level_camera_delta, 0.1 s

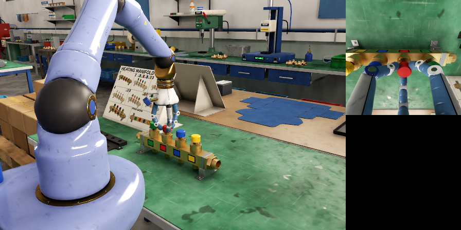R -32 379 1064, 0 100 0, -27 0 96, 26, tips 0 -19 145, 19 11 146, -20 12 146. Base. Camera 506, -1 30 95, 100 3 0

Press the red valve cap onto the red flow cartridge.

R500493500500500500502t500499499i501501499m499501499
